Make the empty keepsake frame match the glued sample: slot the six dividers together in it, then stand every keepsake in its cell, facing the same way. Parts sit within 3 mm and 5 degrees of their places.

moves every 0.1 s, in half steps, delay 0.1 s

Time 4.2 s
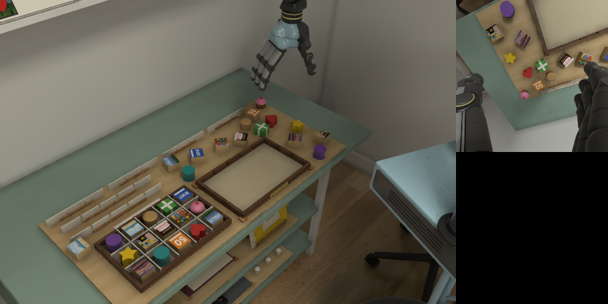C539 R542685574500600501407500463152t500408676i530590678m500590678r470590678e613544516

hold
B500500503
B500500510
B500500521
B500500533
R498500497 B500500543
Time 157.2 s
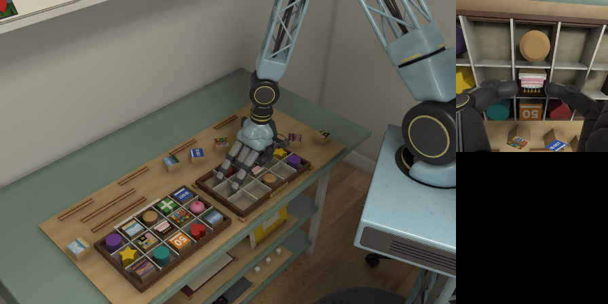C539 R519738525497600497431496428040t500467658i530624657m500531661r470624657e555558522

R515468511500502500500t500499500m500501500
R539464531498516501500t500498500m500502500
R565472552498534501500
R580480566499550498500
R585486570499560498500
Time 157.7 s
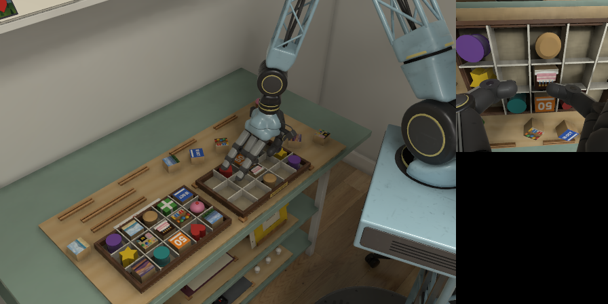C539 R527732531496600498423495436043t500466658i530624657m500532661r470625657e566553524

R585492570500564500500
R588498570500566500500
R588500570499566498500
R586500571500564497500
R586504571502564499500
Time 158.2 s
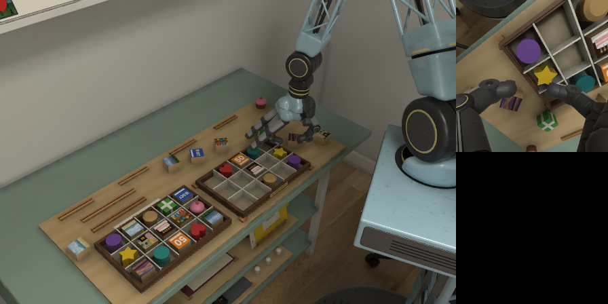C539 R549730549495600499401495488044t500465658i530624657m500532661r470625657e582551529

R584506568502564499500
R584510568500564500500
R578514564500562500500
R563516550499554498500
R543514536500544497500
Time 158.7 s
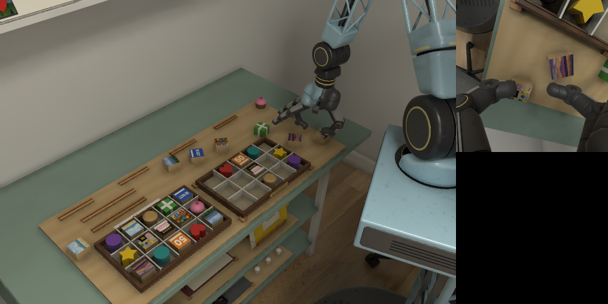C539 R571732567495600501411495545044t500465658i530624657m500532661r470625657e595553536

R522508516502526499500
R506502505
hold
hold
R500514500
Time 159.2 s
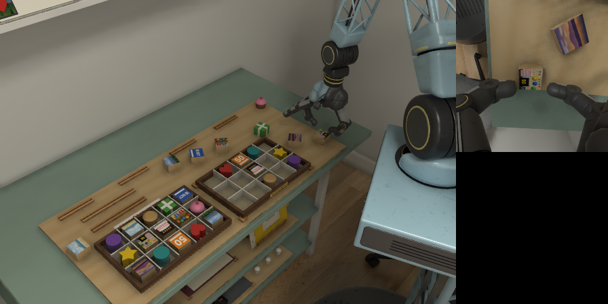C539 R577734572496600502422496562044t500465658i530624657m500532661r470625657e597555538

R503526500502500499500
R503530500
R501524502
R502514499
hold
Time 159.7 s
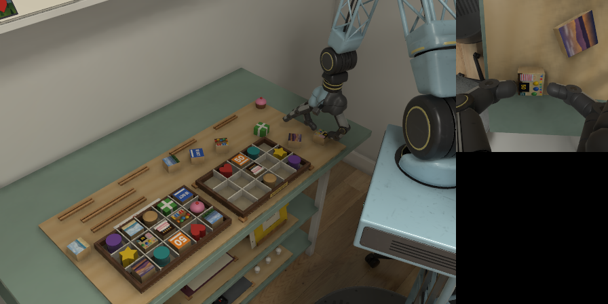C539 R578739572497600503422496562044t500465658i530624657m500532661r470625657e594559541

hold
Rt500504500m500498499
Rt500507500m500494499
hold
Rm500495500
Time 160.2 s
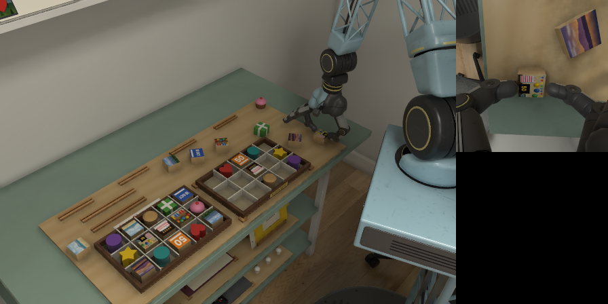C539 R578740572497600503422496562039t500468658i530624657m500531660r470625657e594559542

Rt500498500m500500501
Rt500500499i500498502m500497499r500498502
Rt500501499i500493506m500496498r500493506
R500498500t500502499m500495498r500493506
R500496500i500492506r500492506
R500492500t500503499i500492506r500492506
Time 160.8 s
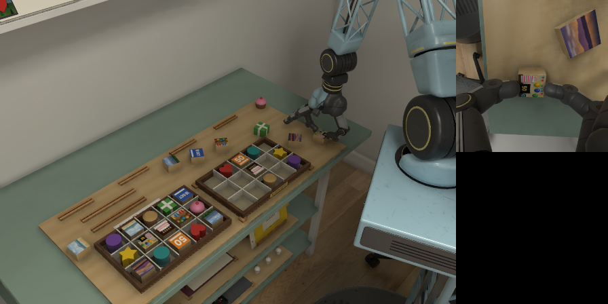C539 R578740572497600503422496562034t500470658i530619661m500527660r470620661e594559542

R500488500i500492506r500492506
Ri500492505r500492505
Ri500492505r500493505
R500500500
Ri500495503r500495503
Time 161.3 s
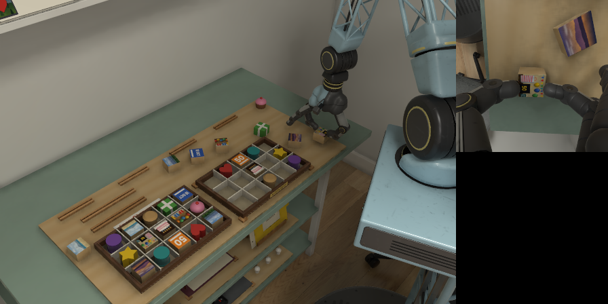C539 R578738572497600503422496562034t500470658i530608669m500527660r470608669e594558540

R500496500m500496499r500499501
R500480500t500502499i500499500m500497499r500501499
R495460496i500503498
R472448478i500505497r500504497
R444450457500502500500i500506497m500498499
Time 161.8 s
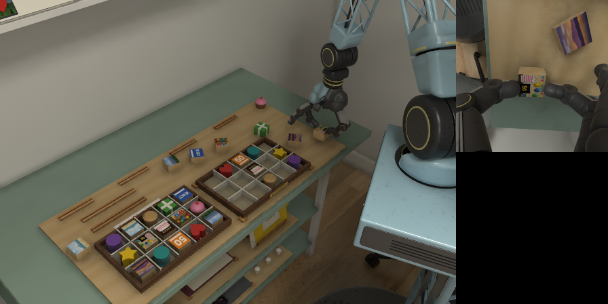C539 R577734572497600503422496562034t500470658i530604671m500527660r470606671e595555538

R422464440500502500500i500506497r500504497
R413476434501504502500i500505497r500504497
R412488430501504502500t500501500r500504497
R411494431501504502500i500503498m500498500
R412500433500504500500r500503498
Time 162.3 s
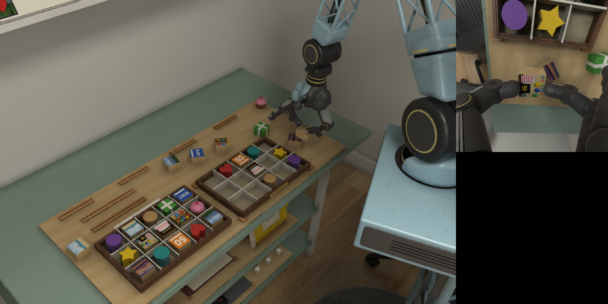C539 R558725557496600504424494564034t500470658i530612667m500527660r470612667e582546524

R413504434500504500500i500502498
R418510434501504502500t500502499i500501499
R419516435501504502500m500498499
R434518449501504502500
R453518465
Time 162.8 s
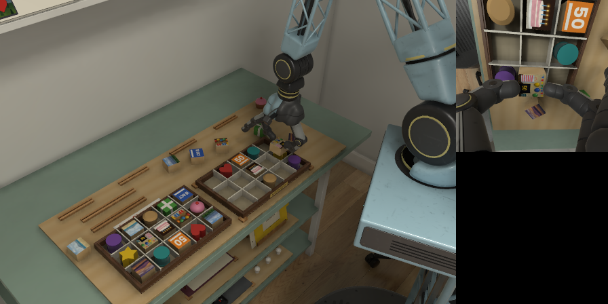C539 R536727540495600505426493567034t500470658i530615665m500527660r470615665e561547512

R477512482500502503500
hold
hold
hold
R500510500
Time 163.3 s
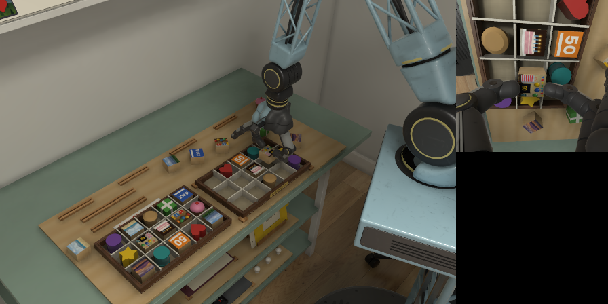C539 R530730535494600505428492569034t500470658i530615665m500527660r470615665e555549510

R500520500501502502500
R500532500
R500534500
R500530500
R500520500r500501499
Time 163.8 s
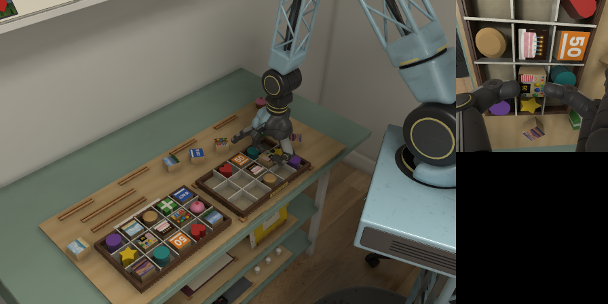C539 R530735535494600506428492569034t500470658i530615665m500527660r470615665e552554513

Rt500501500m500499500r500501500
R500502500t500499500m500501500r500499500
Rr500499501
Rt500498500m500502500
Rt500497500i500503497m500503500r500504497
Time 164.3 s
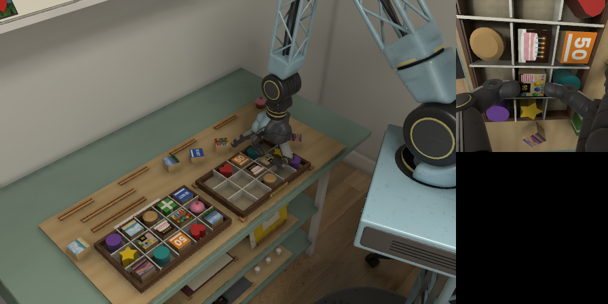C539 R530738535494600506428491569034t500470658i530615665m500528660r470614665e550556515

Ri500506495r500506495
Ri500508494r500508494
Rr500507495
Ri500504497
hold
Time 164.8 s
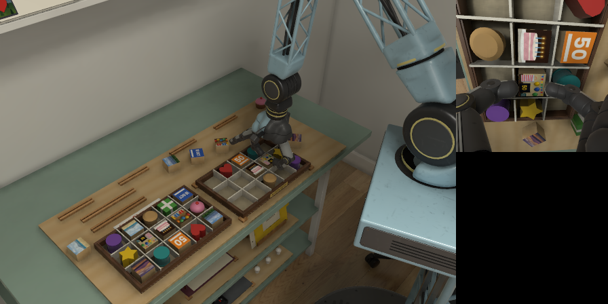C539 R530738535494600506428491569040t500467658i530623658m500530661r470623659e550556515

Rr500501499
Rr500502498
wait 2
R495480504r500503497
R483464510500502500500t500499500m500501499
R454458528499514498500t500498500m500502499
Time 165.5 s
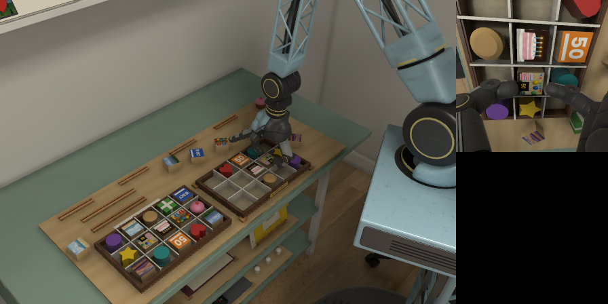C539 R529736536494600506428491569040t500467658i530624657m500531661r470622659e551555514

R424468548499528498500
R401482561496540498500m500502500e461516484
R398494564496548498500e446532490
R399504565499552498500e437544491
R403512560499552498500e433550492
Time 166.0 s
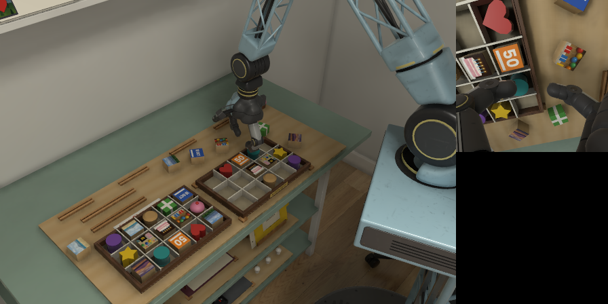C539 R508730549497600505453495588044t500465658i530624657m500533660r470622659e545555509

R424518548499546498500
R449520535500536500500
R476514518501520502500
hold
hold
